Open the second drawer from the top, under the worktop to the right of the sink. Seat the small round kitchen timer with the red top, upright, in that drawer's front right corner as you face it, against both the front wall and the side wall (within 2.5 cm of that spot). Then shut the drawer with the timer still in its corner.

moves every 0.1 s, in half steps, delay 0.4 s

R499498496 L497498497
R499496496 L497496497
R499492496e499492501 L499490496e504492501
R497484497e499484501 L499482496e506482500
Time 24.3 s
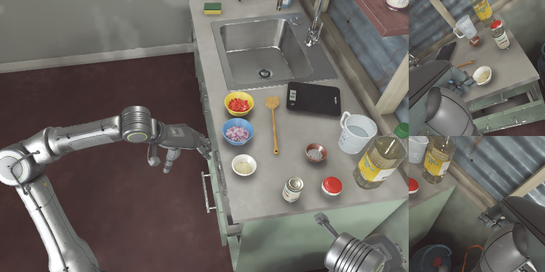C554 R583698305500600500593500537114t518487647i525624648m505625649r485625645l467623622e534707244 L480712385500600500407500464114t518513647i525376648m505376649r485375645l467377622e373677364

R497474497e499476501 L500474497e504474501
R497466497e499466501 L499466499e504466501
R499456496e499458501 L499458499e504458501
R499448496e497448500 L497448497e504450501
R499440496e496440501 L499440496e506442497
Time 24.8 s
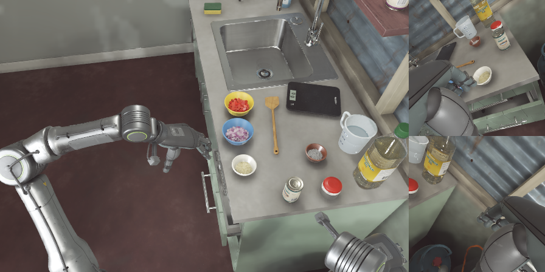C554 R583697305500600500593500537114t518487647i525624648m505625649r485625645l467623622e534706244 L480711385500600500407500464114t518513647i525376648m505376649r485375645l467377622e373676363

R499434496e492430500 L499432496e507436493
R499434496e492432500 L499434496e507438493
R499438496e493436501 L497436497e506440494
R497442497e496442501 L497442497e504444499
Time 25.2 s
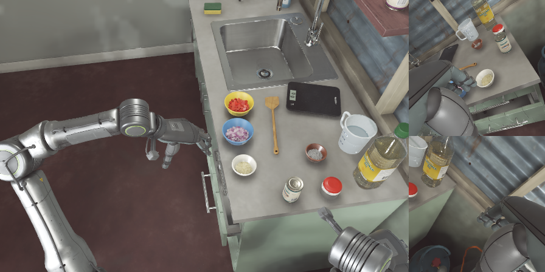C554 R583690305500600500593500537114t518487647i525624648m505625649r485625645l467623622e534700244 L480705385500600500407500464114t518513647i525376648m505376649r485375645l467377622e373670363

R497444497e497444503 L499444499e504444501
R497444497e499444501 L500444497e504444501
R499444496e499444501 L499444496e504444501
R499446496e499446501 L499446496e503446503
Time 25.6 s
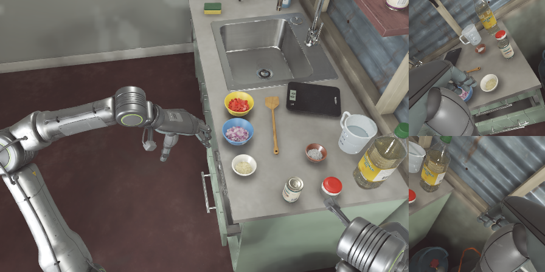C554 R583680305500600500593500537114t518487647i525624648m505625649r485625645l467623622e533689244 L480694385500600500407500464114t518513647i525376648m505376649r485375645l467377622e373660362

R499444496e499444501 L497444497e504446501
R499446496e499446501 L497444497e504446501
R497446497e499446501 L497446497e504446501
R499444496e496444501 L499444496e504444499
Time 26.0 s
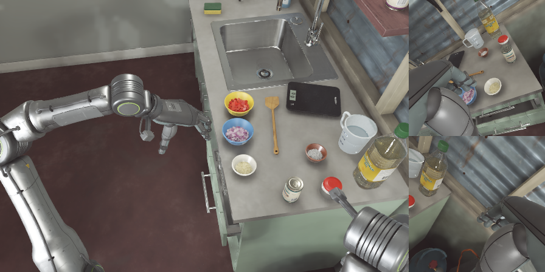C554 R583671305500600500593500537114t518487647i525624648m505625649r485625645l467623622e533679244 L480685385500600500407500464114t518513647i525376648m505376649r485375645l467377622e373650362

R499444496e496444501 L499444496e506444500
R499444496e499444501 L499444496e506444500
R499446496e500448503 L497446497e503446503
R497444497e499444501 L497444497e504444501
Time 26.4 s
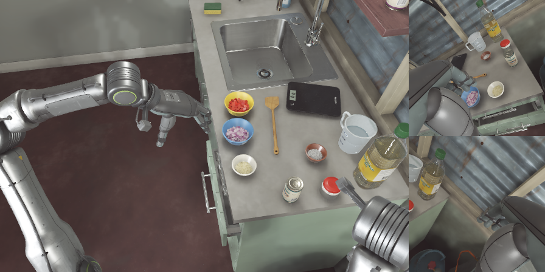C554 R583662305500600500593500537114t518487647i525624648m505625649r485625645l467623622e533671244 L480676385500600500407500464114t518513647i525376648m505376649r485375645l467377622e373642362

R497444497e497444503 L497444497e504444501
R497442497e496440501 L499440496e504442499
R497444494e499444501 L499442496e506442500
R497442494e497442500 L499440496e506442500
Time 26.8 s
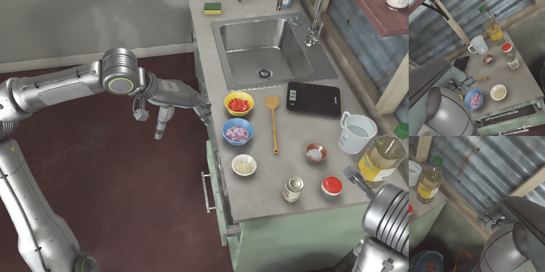C554 R583653305500600500593500537114t518487647i525624648m505625649r485625645l467623622e533662244 L480667385500600500407500464114t518513647i525376648m505376649r485375645l467377622e373633362

R499444496e499446501 L497444497e504444501
R499444496e497442503 L497444497e504444501
R499444496e496442501 L497444497e506444500
R499446496e497446503 L499446496e506446500
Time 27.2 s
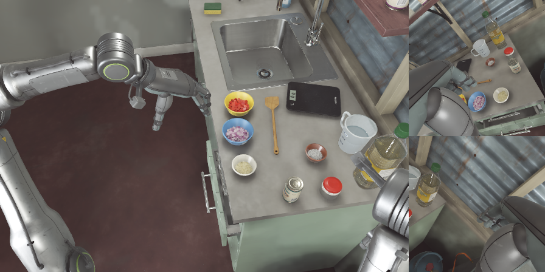C554 R583644305500600500593500537114t518487647i525624648m505625649r485625645l467623622e533652244 L480658385500600500407500464114t518513647i525376648m505376649r485375645l467377622e373623362

R499446496e499446501 L499446496e506446500
R497446494e499446501 L499446496e504446501
R497446494e499448501 L499446496e504446501
R497446497e497446503 L497444497e504446501
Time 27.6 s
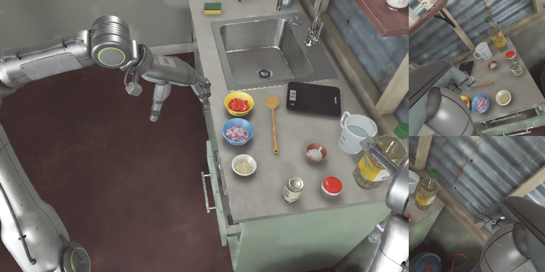C554 R583634305500600500593500536114t518487647i525624648m505625649r485625645l467623622e533643244 L480648385500600500407500464114t518513647i525376648m505376649r485375645l467377622e373614362

R497446497e497446503 L497444497e504444501
R497444497e497444503 L497444497e504444501
R497442494e497442503 L499442496e506442500
R497442494e496440501 L499442496e506442500
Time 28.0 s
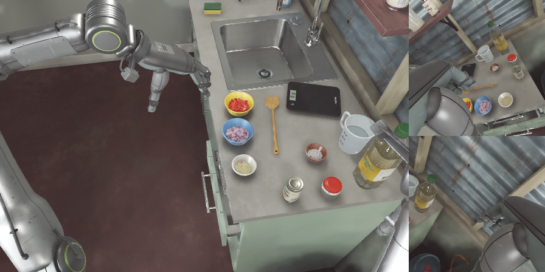C554 R583626305500600500593500537114t518487647i525624648m505625649r485625645l467623622e533635244 L480640385500600500407500464114t518513647i525376648m505376649r485375645l467377622e373605362

R497444494e499444501 L499444496e506444500
R499450496e500450503 L499448496e504448504
R499458496e504462504 L497456497e503454511
R499468496e504470504 L497466497e501464510
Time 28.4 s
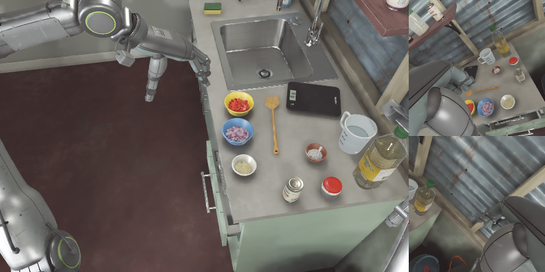C554 R583617305500600500593500537114t518487647i525624648m505625649r485625645l467623622e533626244 L480631385500600500407500464114t518513647i525376648m505376649r485375645l467377622e373596363

R499478496e500478503 L497476497e503476506
R499486496e497484503 Le504486501
hold
hold
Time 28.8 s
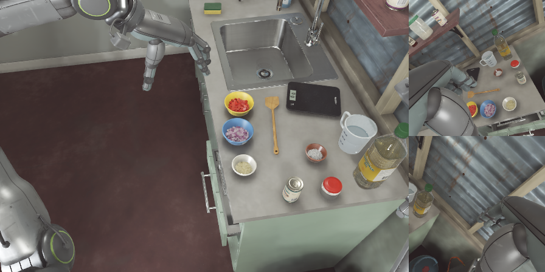C554 R583608305500600500593500537114t518487647i525624648m505625649r485625645l467623622e534617244 L480622385500600500407500464114t518513647i525376648m505376649r485375645l467377622e373588363

hold
hold
L504510501499502499500t500498501i500502501m500502500r500502500l500502501
L513526507497504497500t500494501i500506501m500506500r500506500l500504502
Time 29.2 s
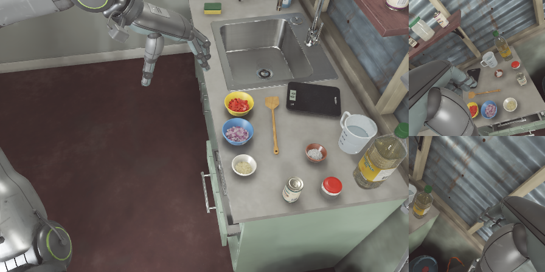C554 R583606305500600500593500536114t518487647i525624648m505625649r485625645l467623622e534615244 L480620385500600500407500464114t518513647i525376648m505376649r485375645l467377622e373585364

L525554517494508497500t500491501i500509501m500509500r500509500l500506503
R497498497 L537576528492512494500t500490500i500510500m500511500r500510500l500507503
L547600535489516492500t500490500i500510500m500511500r500511500
L551614540487518490500t500490500i500510500m500511500r500511500l500504502
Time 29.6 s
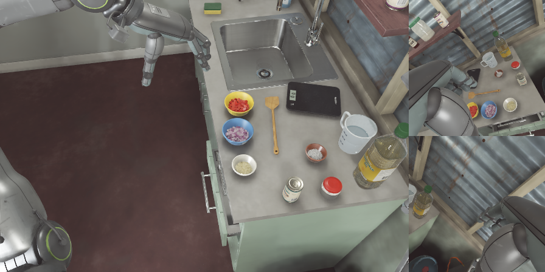C554 R583605305500600500593500537114t518487647i525624648m505625649r485625645l467623622e534615244 L480620385500600499407500464114t518511647i525377649m505376649r485376645l467378623e373585364

L551622540487518487500t500489500i500510500m500511500r500511500l500505502
L545626540487516487500t500489500i500510500m500511500r500511500l500507503
L537630537489516486500t500489500i500510500m500511500r500511500l500510503
L530632535490516484500t500490500i500510500m500511500r500511500l500510502
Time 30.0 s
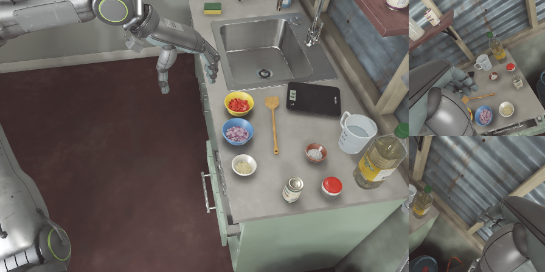C554 R583605305500600500593500536114t518487647i525624648m505625649r485625645l467623622e534615244 L487634390503600494404501471091t518499648i525391650m505390649r485389645l467386626e376591372

L518634532491514483500t500490500i500511500m500511500r500511500l500511501
L509634528491514480500t500491500i500505500m500505500r500505500l500510500
L497638523493512479500t500498500i500505500m500504500r500504500l500510500
L486640520493510476500t500498500m500502500r500502500l500503500e483596545
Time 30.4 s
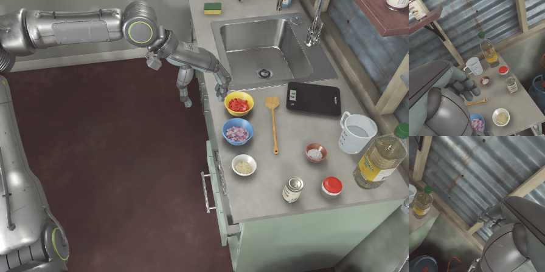C554 R583605305500600500593500537114t518487647i525624648m505625649r485625645l467623622e534615244 L495655396508599485402505481064t518486648i525403650m505404649r485403645l467395630e381601382

L473640516494508475500i500504500l500503500e465620544
L463640511497506475500t500491499i500506499m500503500e452638540
L455634509499504476500t500498500i500500499m500501500e448632530
L452628506499502476500i500498500e441638520
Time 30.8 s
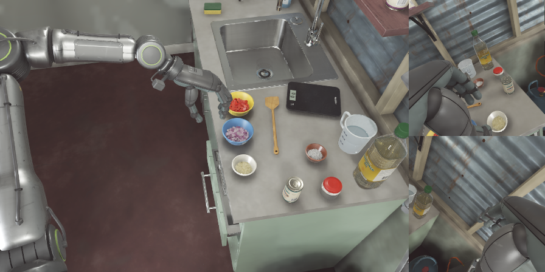C554 R583605305500600500593500537114t518487647i525624648m505625649r485625645l467623622e534615244 L498678401517596479402515489048t518477648i525412650m505412649r485411645l467408630e383612390

L448626504501500476500m500499500e436646507
L446628500501500476500
L446632497503500477500
L449636494503498477500
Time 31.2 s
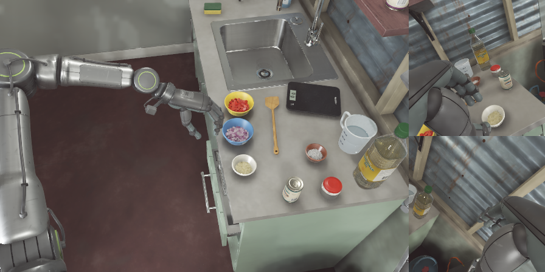C554 R583605305500600500593500537114t518487647i525624648m505625649r485625645l467623622e534615244 L494702404530592475405529492040t518473648i525416649m505414649r485413645l467410630e376632396

L455638492504498476500
L460640489506498477500
L467640484504498479500
L475642483504498482500
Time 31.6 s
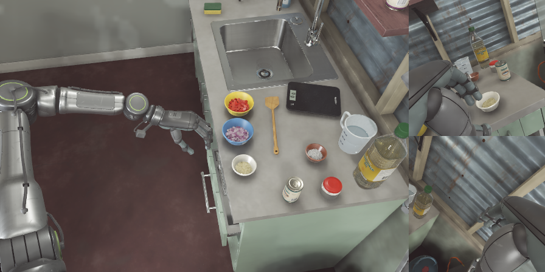C554 R583605305500600500593500537114t518487647i525624648m505625649r485625645l467623622e535615244 L487724405543587476410542492044t518475648i525413649m505414649r485413645l467410630e365658397

L482642484504496482500
L487644484506496483500
L491644486504496484500
L496644487504496484500
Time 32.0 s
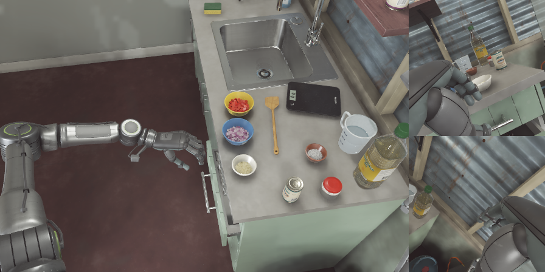C554 R583605305500600500593500537114t518487647i525624648m505625649r485625645l467623622e535615244 L481748404554581478416554491044t518475648i525413649m505414649r485413645l467410630e356690388

L503642489504496484500
L507644490506494486500
L513636490506494486500
L517624491504494487500
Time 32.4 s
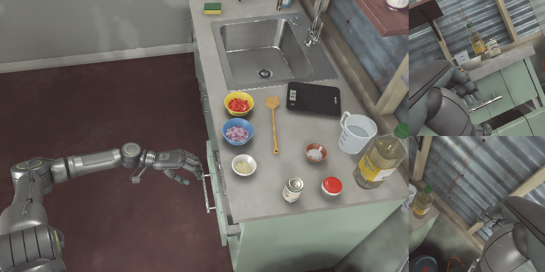C554 R583605305500600500593500537114t518487647i525624648m505625649r485625645l467623622e535615244 L480772402563575481422563491044t518475648i525413649m505414649r485413645l467410630e357718374

L517598491504496490500
L514572494504498493500
L508540497
L504518499
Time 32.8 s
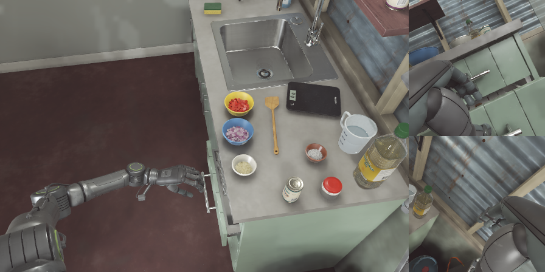C554 R583605305500600500593500536114t518487647i525624648m505625649r485625645l467623622e534615244 L482796401570569485429570491044t518475648i525413649m505414649r485413645l467410630e368738362

hold
hold
hold
hold
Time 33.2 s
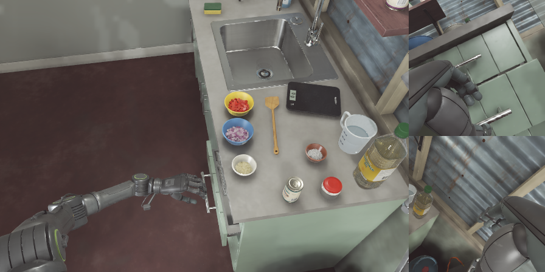C554 R583605305500600500593500536114t518487647i525624648m505625649r485625645l467623622e534615244 L484808400574566487433573491044t518475648i525413649m505414649r485413645l467410630e379747357

hold
hold
L497494497
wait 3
L507504499t500499500i500502500m500501500r500501500
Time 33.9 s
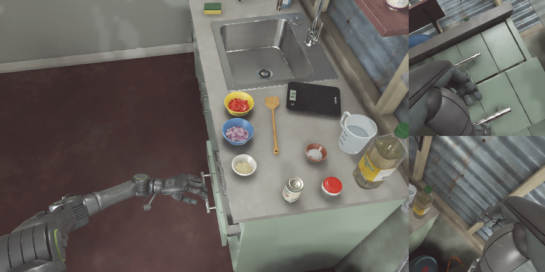C554 R583605305500600500593500537114t518487647i525624648m505625649r485625645l467623622e534615244 L484808400573567487432573491044t518475648i525413649m505414649r485413645l467410630e380747357

L516514499t500495500i500505500m500504500r500504500l500503500
L527524499i500506500m500505500r500505500l500504500
L534532500500498500500t500495500i500506500m500505500r500505500
L535532501t500496500i500506500m500505500r500505500l500504500
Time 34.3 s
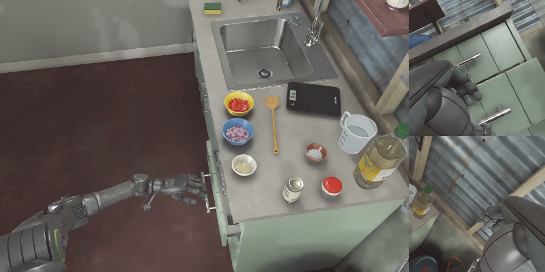C554 R583605305500600500593500537114t518487647i525624648m505625649r485625645l467623622e534615244 L484808400573567487432573491044t518475648i525413649m505414649r485413645l467410630e380747357

L533530501t500496500i500506500m500505500r500505500l500505500
L525522503t500496500i500506500m500505500r500505500
L523516500t500496500i500506500m500505500r500505500l500505500
Lt500496500i500506500m500505500r500505500l500505500
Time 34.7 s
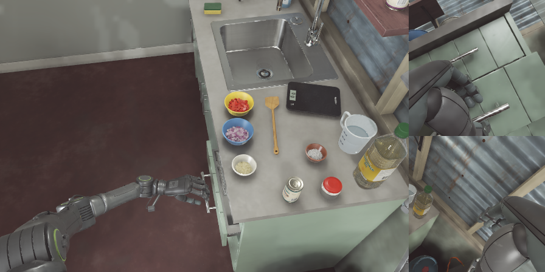C554 R583605305500600500593500536114t518487647i525624648m505625649r485625645l467623622e534615244 L489813401574566487432573491032t518470648i525420649m505419649r485418645l467413630e386749357

Lt500496500i500506500m500505500r500505500l500506500
Lt499495500i500506500m500505500r500505500l500506500
Lt499495500i500507500m500505500r500505500l500506500
Lt500495500i500507500m500505500r500505500l500506500
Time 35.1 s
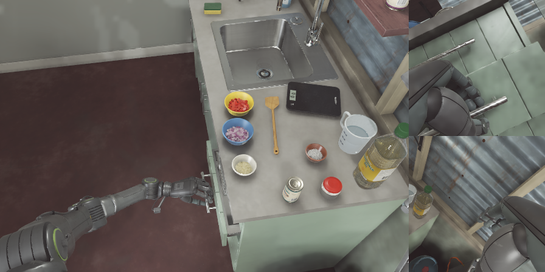C554 R583605305500600500593500537114t518487647i525624648m505625649r485625645l467623622e534615244 L493817401574566488433573490021t518465648i525427650m505425649r485424645l467419630e395751357

Lt500495500m500505500r500505500l500506500
L499498499t500495500i500502499m500505500r500505500l500506500
L497498497t500499500m500505500r500505500l500506500
L487498496t501493498i500508498m500501499r500507500l500507500
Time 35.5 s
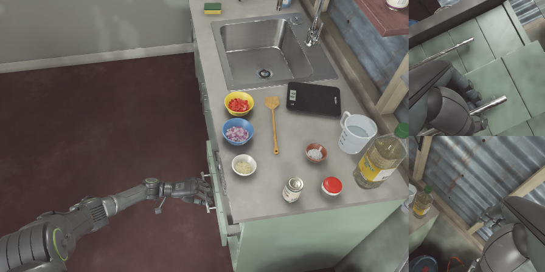C554 R583605305500600500593500537114t518487647i525624648m505625649r485625645l467623622e534615244 L494817401574567488432573490008t518459648i525435650m505431649r485431645l467427630e396751357

L473496496500500503500t502482493i499515495m500503497r500507500l500504499
L449498492500500506500t503471487i498521492m500505496l501504499
L426498489497500508500t504469486i497522490l502504498
L402496485499500510500i497522490m500505498
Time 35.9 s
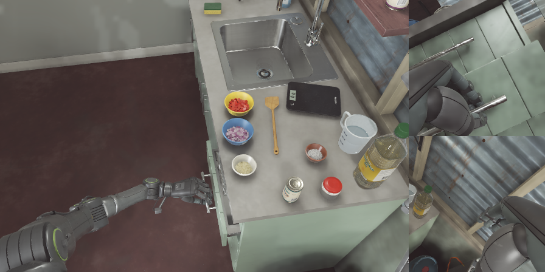C554 R583605305500600500593500536114t518487647i525624648m505625649r485625645l467623622e534615244 L494817401574567488432573490002t518456649i525435650m505437649r485437645l467433631e396751357

L385494482497500511500
L376494478499500513500t501470487m500502500l500503499
L373494478497500514500i493522491
L373494478497500514500
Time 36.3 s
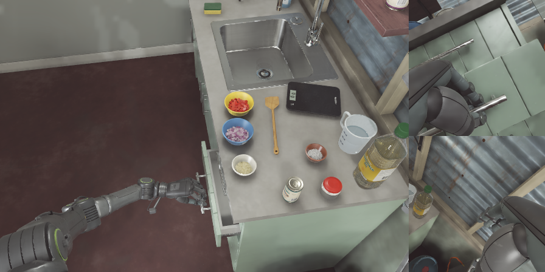C554 R583605305500600500593500536114t518487647i525624648m505625649r485625645l467623622e534615244 L486817400571569487430571490000t519454647i529437650m505440646r485442645l467435630e390750357

L371494479497500514500
L373494480497500514500t503469486r501504498l502503499
L376496480497500514500
L388496482499500513500
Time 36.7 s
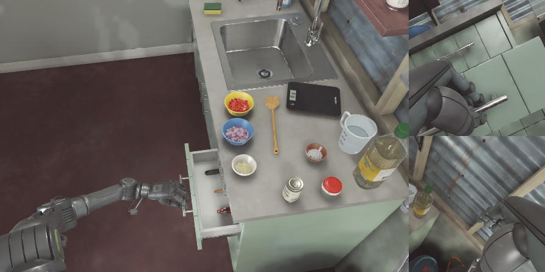C554 R583605305500600500593500537114t518487647i525624648m505625649r485625645l467623622e534615244 L466817398566574487425565490000t519454648i527437651m505441647r485443645l468435630e372746355

L404496486499500510500
L428496487500500508500
L449496492
L472496494r500501499l501501499
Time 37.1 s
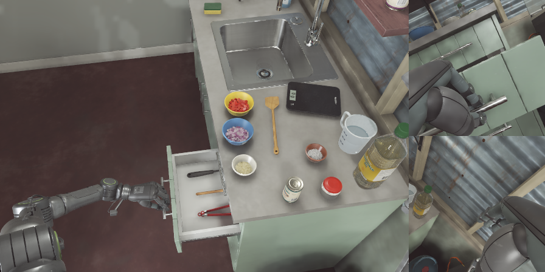C554 R583605305500600500593500536114t518487647i525624648m505625649r485625645l467623622e534615244 L446817394560579485420559489000t518455648i525437650m505441647r486444644l467435630e356739352

L487496499500500503500
hold
hold
hold
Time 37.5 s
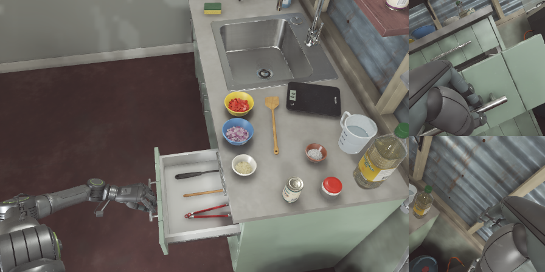C554 R583605305500600500593500537114t518487647i525624648m505625649r485625645l467623622e534615244 L434817393556581485417555489000t518455648i525438650m505442647r486444644l468436630e347734351

Lt502483494i499511496m500500499r500501500l501500500
Lt501500500i500499500m500501500r500501500l500501500
Lt500501500m500499500r500499500l500499500
hold
L497496497t499500500i500499500m500498500r500498500l500498500
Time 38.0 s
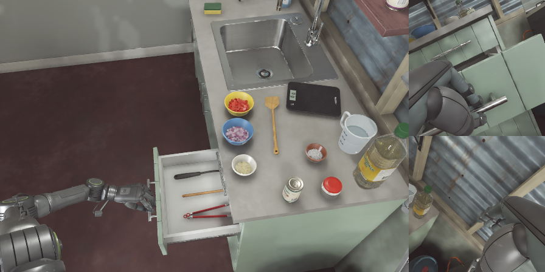C554 R583605305500600500593500536114t518487647i525624648m505625649r485625645l467623622e534615244 L433817393556582485417555488000t518455648i525438650m505442647r485444644l468435630e346733351

Lt500501500i500499500m500498500r500498500
Lt500504499i500495499m500494500r500495500l500495500
Lt500507499i500488499m500490500r500490500l500492500
Lt500507500i500486500m500486501r500488500l500492500
Lt500504501i499493500m500490502l500493500
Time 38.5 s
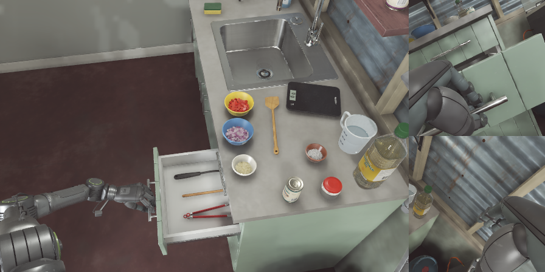C554 R583605305500600500593500537114t518487647i525624648m505625649r485625645l467623622e534615244 L433817393556582485417554488002t518458648i526436650m505440647r485442644l468434630e346733351

Lt500500501r500492500
Lt500498500i500502499m500495502
Lm500495502
Li500501500m500495502
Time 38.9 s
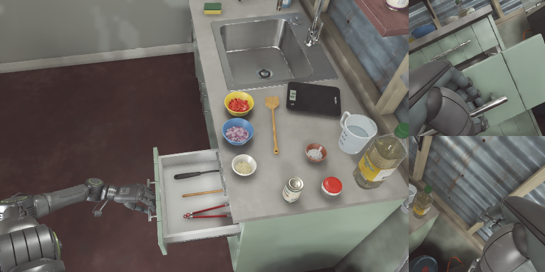C554 R583605305500600500593500537114t518487647i525624648m505625649r485625645l467623622e534615244 L433817393555582485417554488017t518464648i526426650m505431647r485433644l468426630e346733351

Lm500495502
Lm500495502
Lm500495502
hold
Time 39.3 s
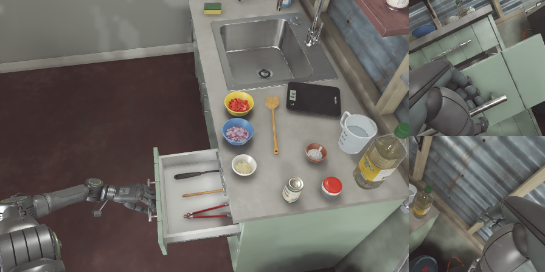C554 R583605305500600500593500537114t518487647i525624648m505625649r485625645l467623622e534615244 L433817393555582485417554488019t518463648i525425649m505427648r485425644l468423630e346733351

L501494499t500501500i500499500m500494501r500499500l500499500
L494486500500500503500t500505500i500495500m500490501r500495500l500495500
L484470501500502506500t500508500i500492500m500485500r500492500l500492500
L472448506499504513500t500511500i500490500m500483500r500489500l499490500
L463428509500504520500t500511500i500489500m500481499r500489500l499489500
L467412507499506527500t500511500i500489500m500481499r500489500l500490500
L483402503500506531500t500511500i500489500m500491499r500489500l500489500
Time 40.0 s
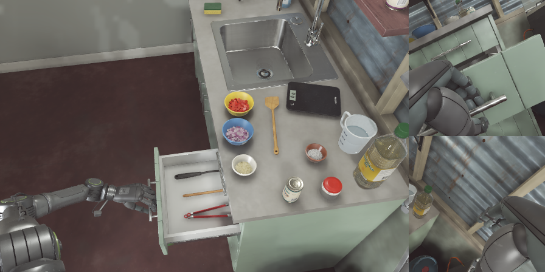C554 R583605305500600500593500537114t518487647i525624648m505625649r485625645l467623622e534615244 L433817393555582485417554488022t518464648i525424649m505424649r485424644l468421630e345732351

L511396503499506527500t500512500i500489500m500497500r500489500l501492500
L538396504496506518500t500512500i500489500m500498501r500489500l500490500
L564398510494506511500t501512500i500489500m500494501r500489500l500490499
L582398514492506508500t501511500i500489500m500491500r500489500l500489498
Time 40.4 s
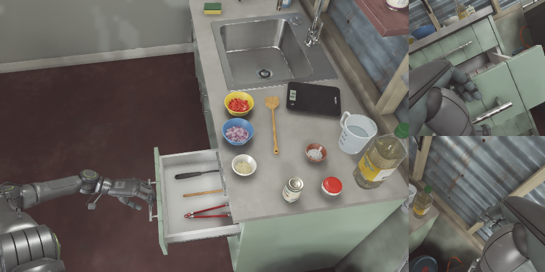C554 R583605305500600500593500536114t518487647i525624648m505625649r485625645l467623622e534615244 L427807394546587484411545490053t517477648i525411649m505402649r485410644l467408630e337720356

L596400517492504506500t500510500i500490500m500491500r500491500l500492497
L603402518493504504500t500506500r500494500l500495498
L608406517493502501500
L609408515493502501500
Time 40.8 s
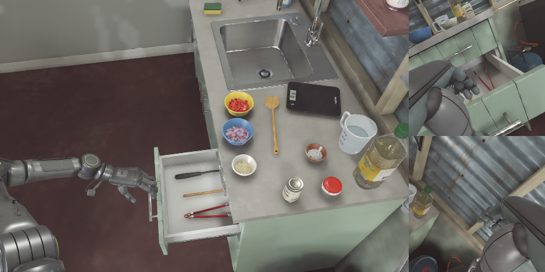C554 R583605305500600500593500536114t518487647i525624648m505625649r485625645l467623622e534615244 L431791395534592481406533492077t517492648i525397650m505396649r485396644l467394630e334701367

L612412513
L613412511494500500500
L615414510
L615416510496498499500
